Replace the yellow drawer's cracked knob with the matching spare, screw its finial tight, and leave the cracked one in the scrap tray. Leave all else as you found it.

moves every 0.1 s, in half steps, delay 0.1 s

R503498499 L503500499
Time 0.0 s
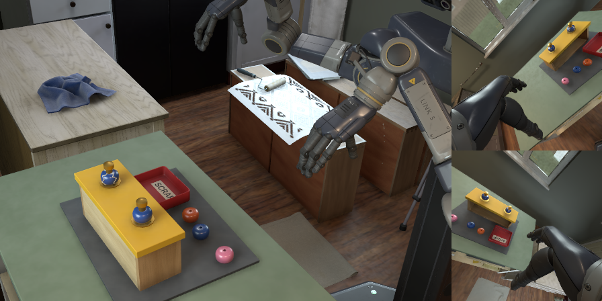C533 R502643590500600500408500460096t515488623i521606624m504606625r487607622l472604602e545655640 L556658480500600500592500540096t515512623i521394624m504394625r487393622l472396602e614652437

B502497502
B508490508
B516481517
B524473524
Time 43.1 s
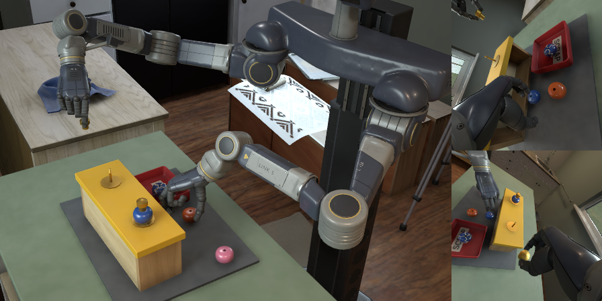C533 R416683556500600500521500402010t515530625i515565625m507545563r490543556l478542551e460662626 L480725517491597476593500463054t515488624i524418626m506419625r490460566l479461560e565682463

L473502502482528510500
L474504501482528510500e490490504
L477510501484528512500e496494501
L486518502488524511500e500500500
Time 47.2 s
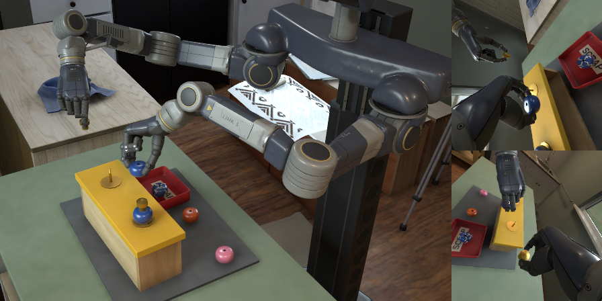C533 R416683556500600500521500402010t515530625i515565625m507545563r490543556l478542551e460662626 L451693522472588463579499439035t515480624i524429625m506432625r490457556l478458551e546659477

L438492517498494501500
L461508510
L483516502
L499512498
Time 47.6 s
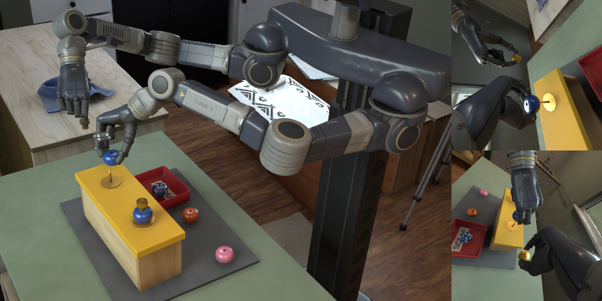C533 R416683556500600500521500402010t515530625i515565625m507545563r490543556l478542551e460662626 L437690527474589462582499442035t515480624i524428625m506432625r490457556l478458551e536657490

L504508499500500503500
L503504500
hold
L503500500
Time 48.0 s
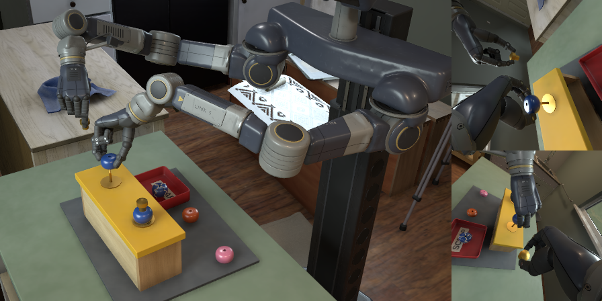C533 R417683555500600500521500402010t515530625i515565625m507545563r490543556l478542551e460662626 L436692526473588462582500442035t515480624i524428625m506432625r490457556l478458551e536658490

Rt500511497
hold
hold
hold
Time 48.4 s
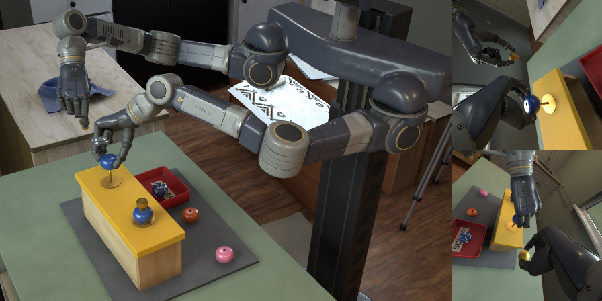C533 R416683556500600500521500402010t515530625i515565625m507545563r490543556l478542551e460662626 L436693527473588462582500442035t515480624i524428625m506432625r490457556l478458551e536659490

hold
L506498500
hold
hold
hold
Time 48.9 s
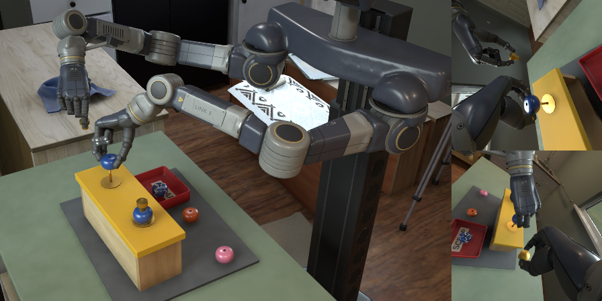C533 R416683556500600500521500402010t514530625i515565625m507545563r490543556l478542551e460662626 L436693527473588462582500442035t515480624i524428625m506432625r490457556l478458551e536659490

L502500499
L500502497i498512497
L502504499
L503506500
L504510502
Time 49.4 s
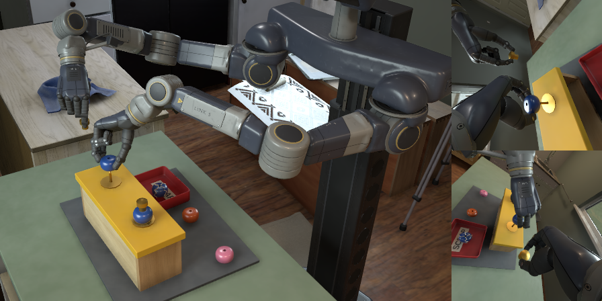C533 R416683556500600500521500402010t514530625i515565625m507545563r490543556l478542551e460662626 L436693526473588462582500442035t515480624i524428625m506432625r490457556l478458551e536659490

L504514502
L504520499
L504524499
L504524499
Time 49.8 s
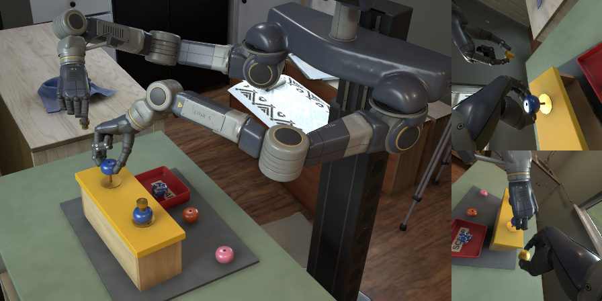C533 R416683556500600500521500402010t514530625i515565625m507545563r490543556l478542551e460662626 L436696526473588462582500442035t515480624i524428625m506432625r490457556l478458551e536661490

L504524499
L504520502e498506501
L504512502
L503504500
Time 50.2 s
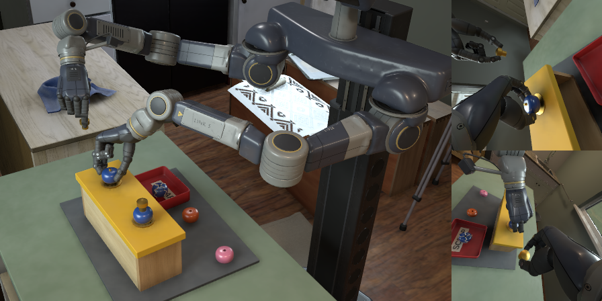C533 R416683555500600500521500402010t514530625i515565625m507545563r490543556l478542551e460662626 L436703526473588462582500442035t515480624i524428625m506432625r490457556l478458551e536664489

hold
hold
hold
L504498502500498500500t501490498i499506499m500504499
Lt499500500i500501500m500501500
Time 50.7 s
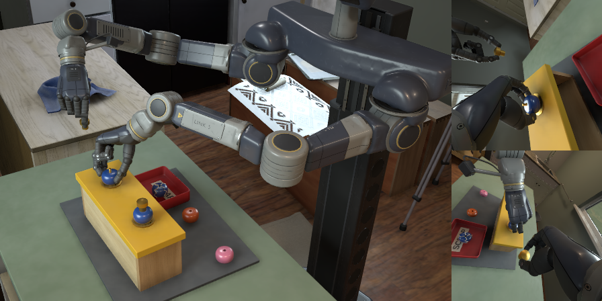C533 R416683556500600500521500402010t514530625i515565625m507545563r490543556l478542551e460662626 L436703526473588462582500442035t515480624i524428625m506432625r490457556l478458551e536664489

Lt500501500i500498500m500498500
Rt502511497 L504496499t500502500i500497500m500497500
L504488499t500503500i500496500m500496500
L504476499t500507500i500493500m500490500r500501502l500501501
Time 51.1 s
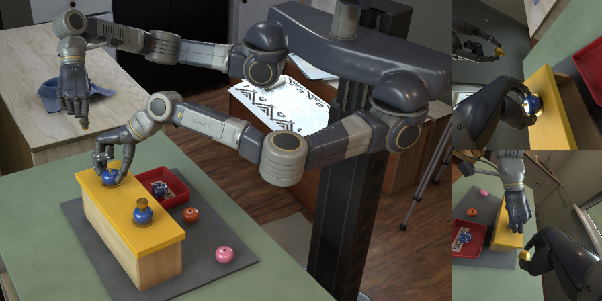C533 R416683556500600500521500402010t514530625i515565625m507545563r490543556l478542551e460662626 L436703526473588461582500443039t514482624i524427625m505431625r490457556l478458551e536664490

L504462499502500499500t500513500i500486500m500483500r501504503l501502505
L505452496503498497500t501510500r500501505l500501503
R511498491500498500500 L517452477509488495500i500493500m501491500r500501503l501502505
R520498477500496500500 L530456455516478491500r500499505l501501504
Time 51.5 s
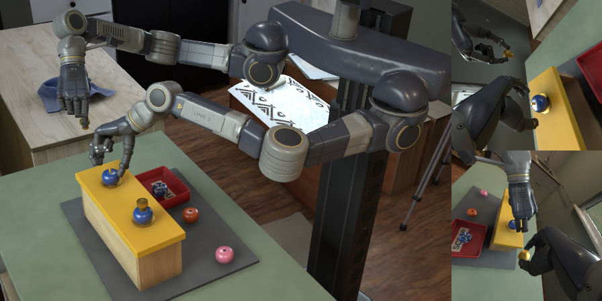C533 R416683556500600500521500402009t515530624i515565625m507545563r490543556l478542551e460662626 L436696526474589462583500444064t515493624i524414626m506415625r490460559l478460554e536660490

R534498454501494502500 L539464439520474490500e521480466
R547500435501490502500 L543472433520472490500r500499503l500500502e531482459
R554504426500488500500 L545478434520472490500r500500502l500500502
R555508423498488501500e490508461 L545482434522472492500
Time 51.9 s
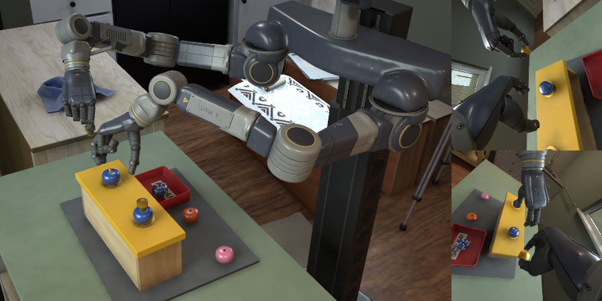C533 R423683546500600501526501403009t515530624i515565625m507545563r490543556l478542551e459663622 L444688514487595472592501460068t515495624i524412625m506412625r490459564l479461558e541656482

R555512423498488501500e491504460 L545486434523472493500
R553520430500490500500 L547492432522472494500r500501501
R539526450500492500500 L546498431523472496500
R522526473499494498500 L544508435521474497500
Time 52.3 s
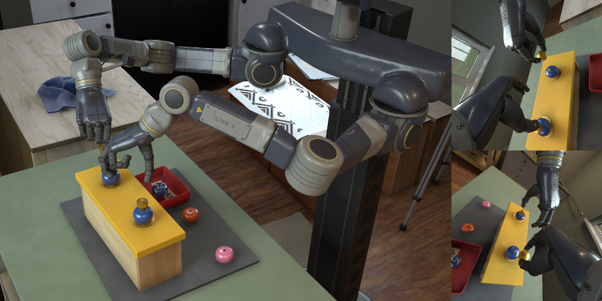C533 R434686529500600501534501406009t515530624i515565625m507545563r490543556l478542551e457665614 L454686500497599487598501481068t515495624i524412626m506412625r490459565l479461560e550657472

R511518491 L533530455516480497500e533522471
R504512499 L517552477510488499500e521528482
R501506502 L508568491504494499500
R501502502 L505576496
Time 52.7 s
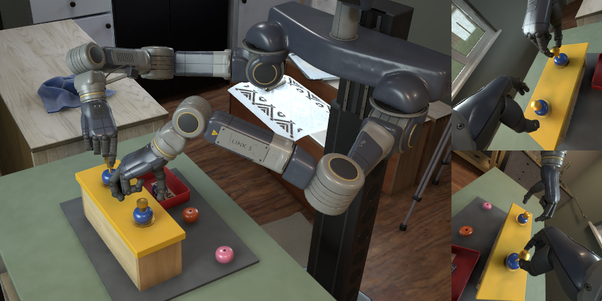C533 R437691525500600500537500407009t515530624i515565625m507545563r490543556l478542551e457668612 L460692490500600500600500497068t515495624i524412626m506412625r490460566l479461560e559662465

R503500500 L503560500
R503500500 L503538500
L503524500
L504520502
